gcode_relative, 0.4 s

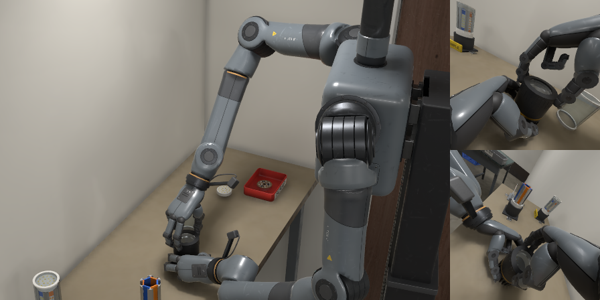R 452 -2 90, -2 1 -100, 45 89 0, 59, tips 17 9 124, 27 84 125, 6 84 125, -13 42 57. L 449 0 23, 38 -78 -51, -90 -44 0, 60, tips 18 -10 123, 27 -86 125, 6 -87 125, -14 -43 56. Camera 0 1388 1198, 22 -84 -50, -96 -26 3

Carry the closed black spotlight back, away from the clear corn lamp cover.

T1 G91 G1 X1.4 Y-1.8 Z-1.2 A-0.7 B0.2 C-41.0 S44.2
T1 M100 (index) 0.8 0.9 1.1
T1 M100 (middle) 0.0 1.0 0.3
T1 M100 (ring) -0.1 1.0 0.1
T2 G91 G1 X0.0 Y0.0 Z0.0 A0.0 B0.0 C0.0 S45.5
